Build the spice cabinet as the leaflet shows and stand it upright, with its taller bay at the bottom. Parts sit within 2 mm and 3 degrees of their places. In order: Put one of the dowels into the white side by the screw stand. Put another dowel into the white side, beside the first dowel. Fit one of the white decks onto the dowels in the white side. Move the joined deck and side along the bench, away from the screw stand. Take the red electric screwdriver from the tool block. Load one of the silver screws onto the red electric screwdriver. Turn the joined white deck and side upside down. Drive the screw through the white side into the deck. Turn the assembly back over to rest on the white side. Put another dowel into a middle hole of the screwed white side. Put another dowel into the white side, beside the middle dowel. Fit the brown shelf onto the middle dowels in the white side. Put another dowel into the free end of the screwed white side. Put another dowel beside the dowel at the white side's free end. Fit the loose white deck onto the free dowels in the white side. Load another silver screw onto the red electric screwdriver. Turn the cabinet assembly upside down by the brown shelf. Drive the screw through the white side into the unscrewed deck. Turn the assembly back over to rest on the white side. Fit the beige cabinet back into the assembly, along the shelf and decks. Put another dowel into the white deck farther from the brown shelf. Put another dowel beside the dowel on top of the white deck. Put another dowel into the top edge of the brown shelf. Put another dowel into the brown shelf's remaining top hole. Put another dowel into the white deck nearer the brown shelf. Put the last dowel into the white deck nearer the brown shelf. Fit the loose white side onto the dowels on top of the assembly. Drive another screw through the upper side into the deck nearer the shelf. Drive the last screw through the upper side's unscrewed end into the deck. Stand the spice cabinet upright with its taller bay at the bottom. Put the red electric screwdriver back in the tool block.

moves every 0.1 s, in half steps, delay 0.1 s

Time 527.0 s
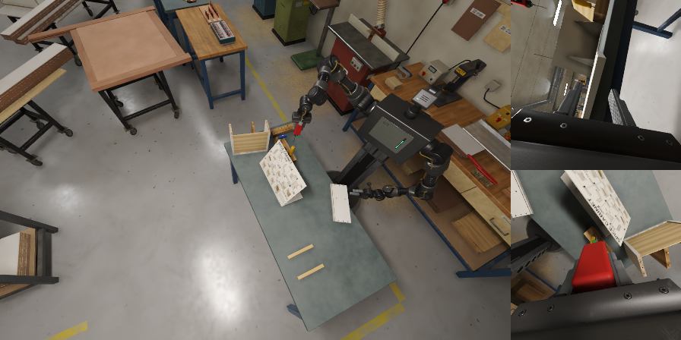C561 R577768474499600500400499503042e610691527 L707890418400500510500600501046e808832398

hold
hold
L474500499500498500500
L452498498499498502492
L435498499497498500500
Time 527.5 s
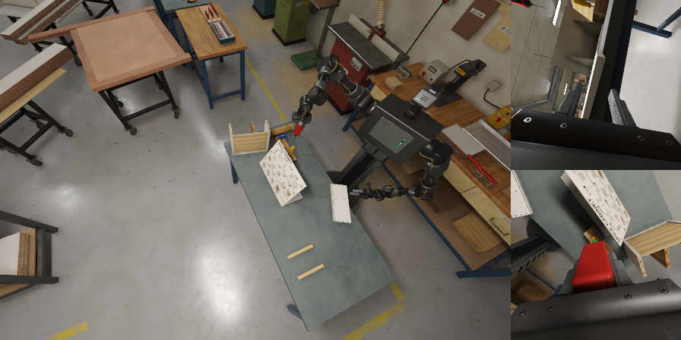C561 R577767474499600500400499503042e610691527 L703890417400500509500600501046e806833398

L439498500498498499482
L446500504
L456500502
L475500502
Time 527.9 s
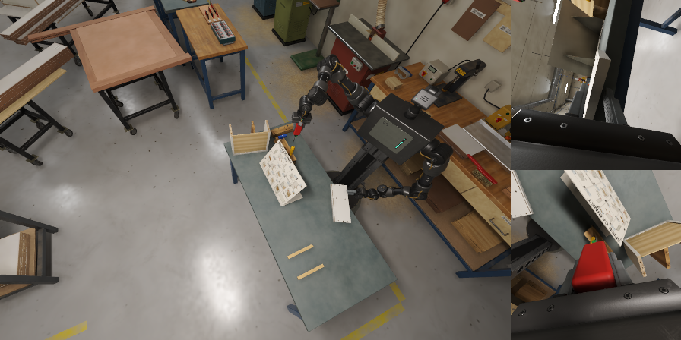C561 R576768474499600500400499503042e610691527 L692889418400500508500600500028e798836399

hold
hold
hold
L499500502500500500496
L493500502
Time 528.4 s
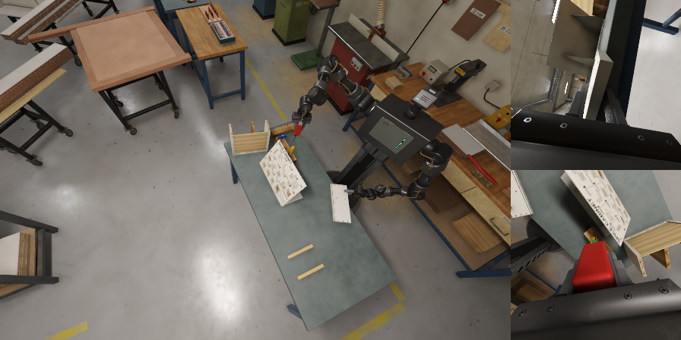C561 R577768474499600500400499503042e610691527 L690889418400500508500600500028e798836399

L490500502499500502500
L487500502
L490498502
L494498500500502500500
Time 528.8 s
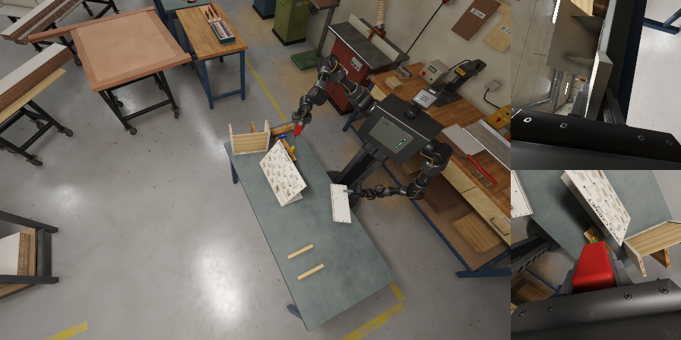C561 R577768474499600500400499503042e610691527 L688889418400500508500600500024e796837400

hold
hold
L500500500500500500476
hold
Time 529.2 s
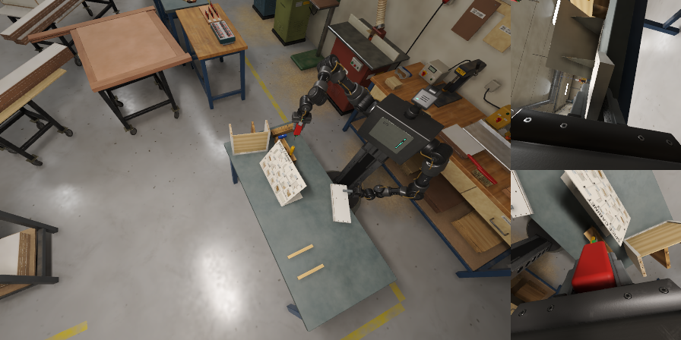C561 R577768474499600500400499503042e610691527 L688889418400500509500600500024e796837399

hold
hold
hold
hold
L500474500e510494482
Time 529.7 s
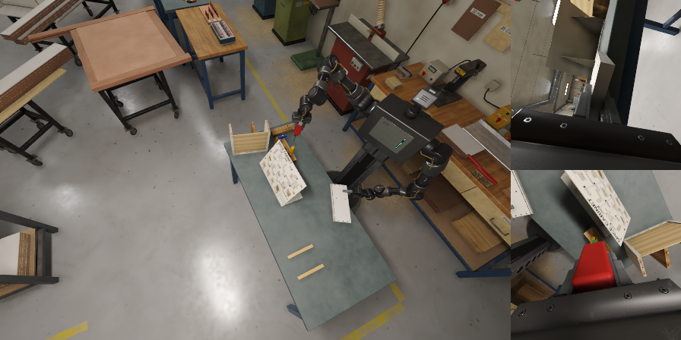C561 R577768474499600500400499503042e610691527 L688889418400500509500600500016e796837399

L500448500e523486467
L500426497e529480461
L498424496492500503500e524480463
L486428488477500499500
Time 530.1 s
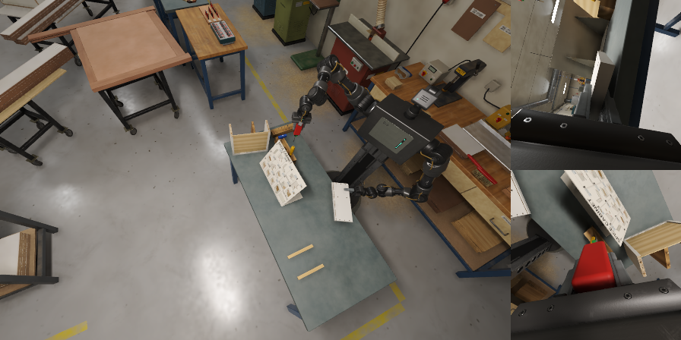C561 R576768474499600500400499503042e610691527 L687878418400501508501600500016e801833392

L475436480460500494500
L467442471447502491500
L464446466443502490500
L462446464441500488500
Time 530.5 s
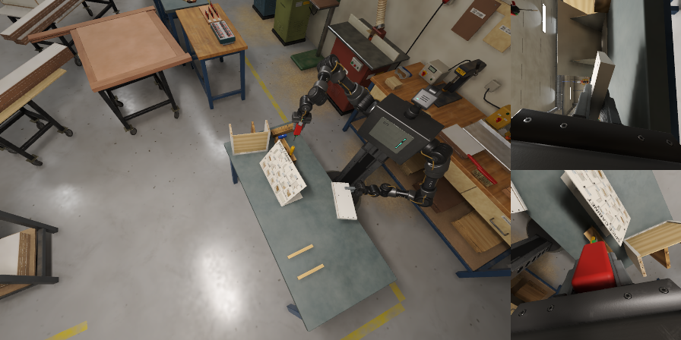C561 R576768474499600500400499503042e610691527 L681867413401511507508595470016e800830382

L462446464440500487500
L462444464440500487500
L461444463440500490500e467494468
L461444463440500490500e463498476
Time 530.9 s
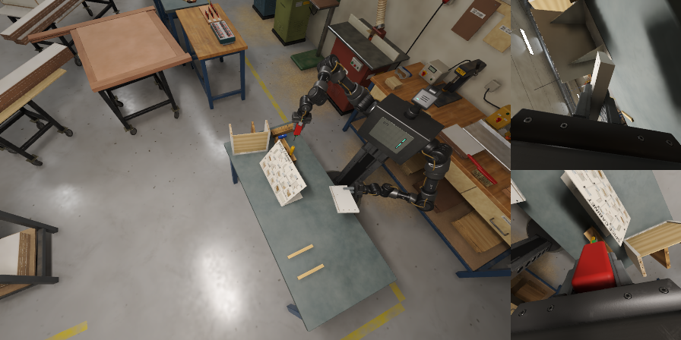C561 R577768474499600500400499503042e610691527 L673855405403523500517571431016e795828375

L462444461440500490500e460500481
L462442461440498487500e458502490
L462442461441498488500e453506496
L462442461441500488500
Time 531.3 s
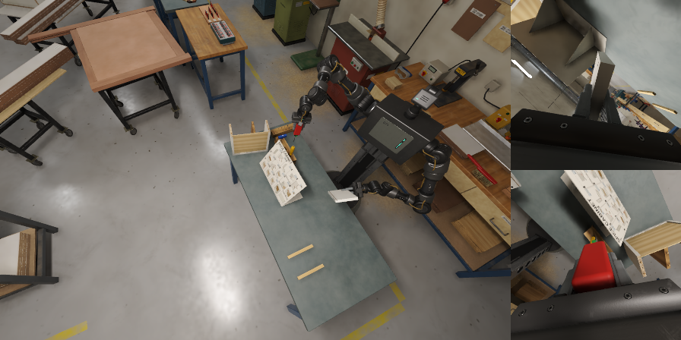C561 R577768474499600500400499503042e610691527 L666845398405531491522541411016e786828371

L462442461440500490500
L462440461440500490500
L462440461440498490500
L463440463441498488500
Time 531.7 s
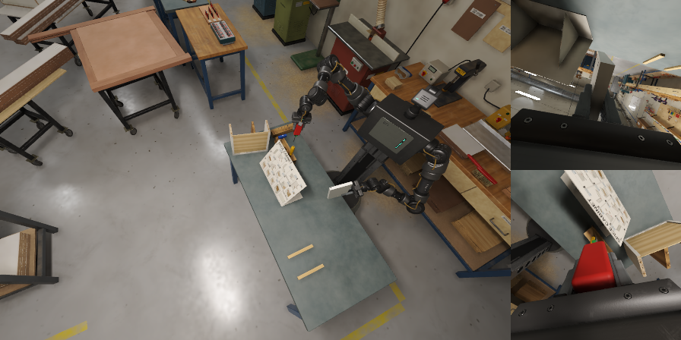C561 R576768474499600500400499503042e610691527 L658835390408533478523500403016e776830373

L463440463443500490500e436512524
L462440461441500491500e435508520
L462438461441500491500e433506522
L462438461440498490500e431504525
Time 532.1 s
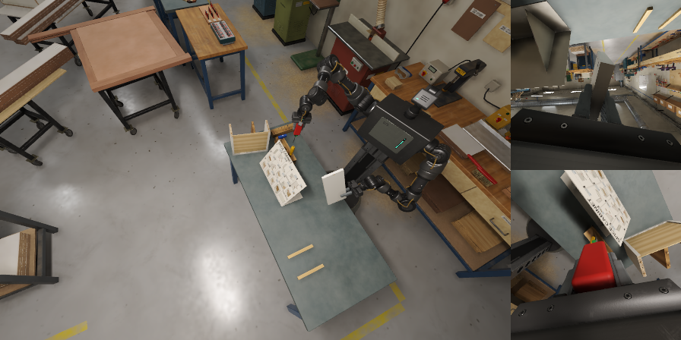C561 R576768474499600500400499503042e610691527 L650823383411530466521460411016e763831377

L462436461441498488500e432498520
L463436463441500488500e437492511
L462436464443500490500e441488501
L464436466441500491500e446482492
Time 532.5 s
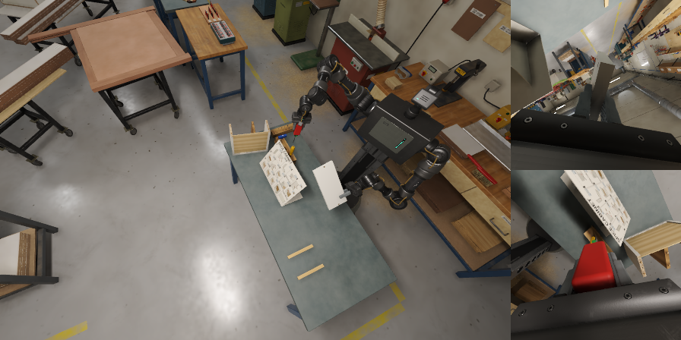C561 R576768474499600500400499503042e610691527 L642811375414523455514426435016e749830379

L463436463443500490500
L463434463443500490500
L464436466444500491500
L465440470447500491500
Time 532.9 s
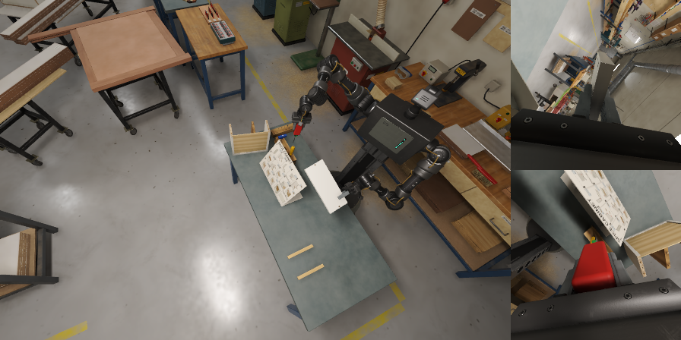C561 R576768474499600500400499503042e610691527 L635799368415511448506405470016e739824375

L468442472451500492500
L474454478461500496500
L483464483473500498500
L494480492487500499500
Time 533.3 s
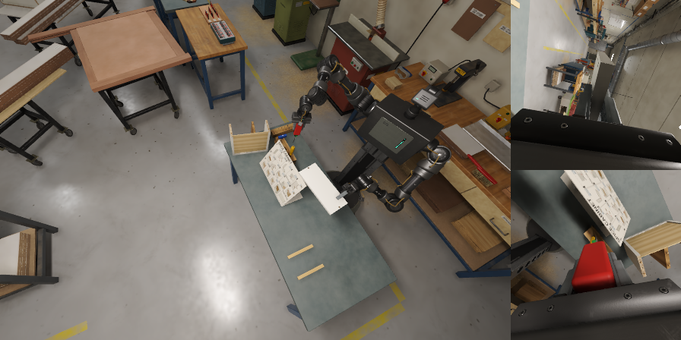C561 R576768474499600500400499503042e610691527 L629791363416501446499400498016e735819370

L500490497496500502500e499492489
hold
hold
hold
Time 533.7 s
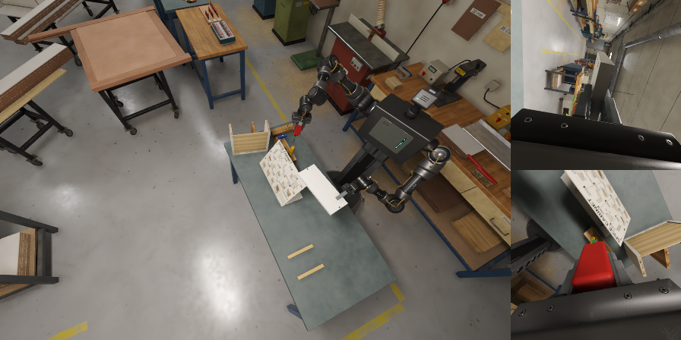C561 R576768474499600500400499503042e610691527 L629790362416501446499400501016e734818368

B499500502
B496500508
B491500518
B486500529
R508494500 L510494501 B481499539
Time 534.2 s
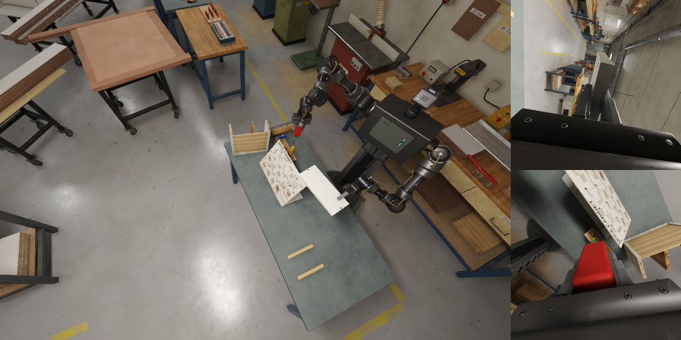C561 R578768470500600500400500500042e610691524 L633790360417501444498400501016e742818371

B476499548
R506494497 B472499556
L504496502 B469498561
L504496502 B466498569
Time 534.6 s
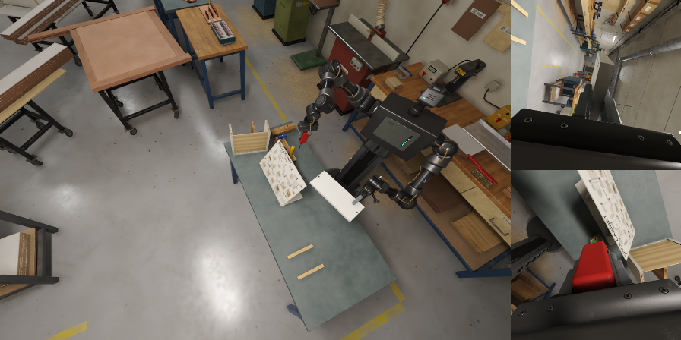C561 R590768451499600500401499483042e612691510 L664790352428501431499400500016e766818380

B463497574
R506496501 B460497578
B459497582
R504496503 B457497584
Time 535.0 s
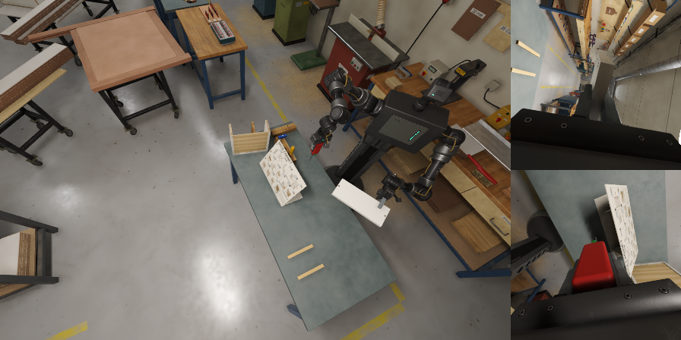C561 R611768430499600500408499462042e619691492 L705790350445501416499400500016e799818399

B457497585
B457496586
B459496584
B459497581
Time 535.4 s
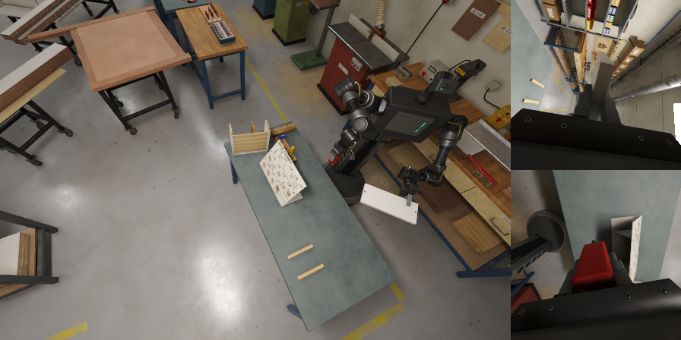C561 R635768415499600499418499443042e632691475 L744790357465501406499400500016e829818429

B461497574
B463497572
B466497568
B470498559
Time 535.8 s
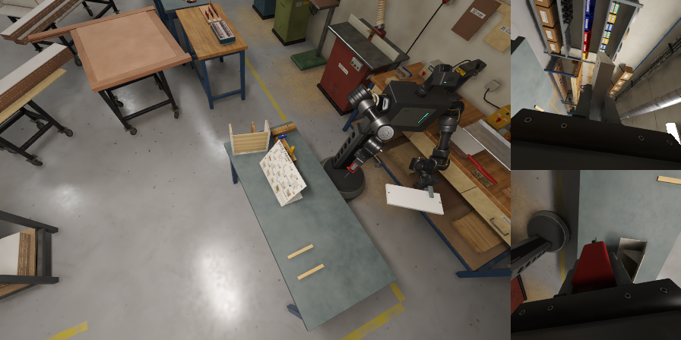C561 R663768405500600499433499426042e645691463 L781790372486501401499400500016e847818460

B474498551
R496498500 B478498544
L496498500 B482499536
B487499524
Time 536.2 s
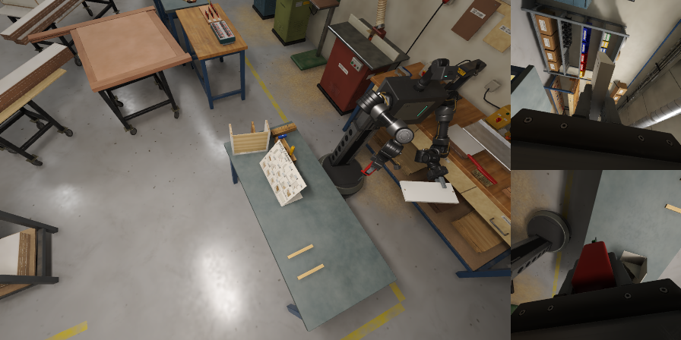C561 R683767402500600499445499417042e655691458 L805790388501501400499400499016e856818481

R498498502 L496496499 B492499516
R495500503 L496496499
L496498497 B498499504
B495499506
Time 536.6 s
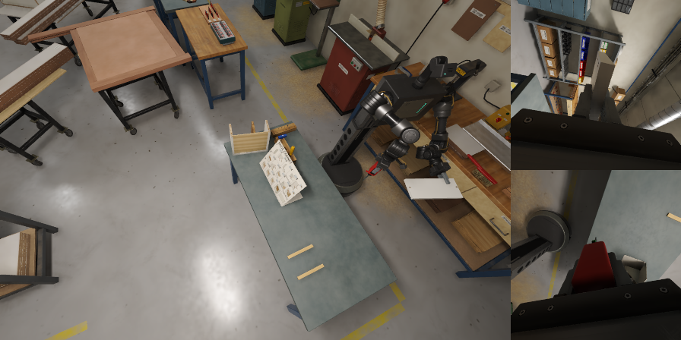C561 R685768402500600499447499415042e656691458 L808790391504501400499400499016e856818485

B491499510
R503492507 B487499511
B482499512
B478499514
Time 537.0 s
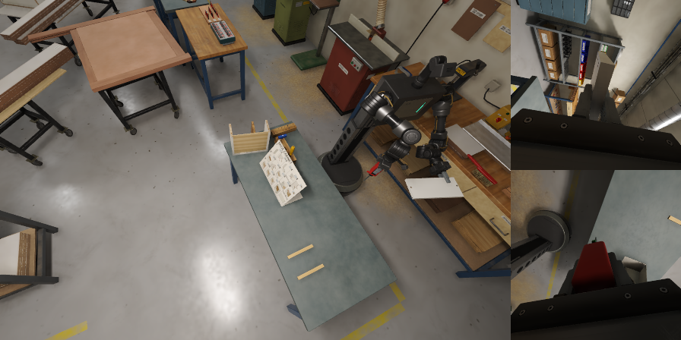C561 R690768404500600499450499413042e659691458 L813790397508501400499400499016e857818493

B475499517
B472499519
B468499521
R503496503 L503496505 B464499524
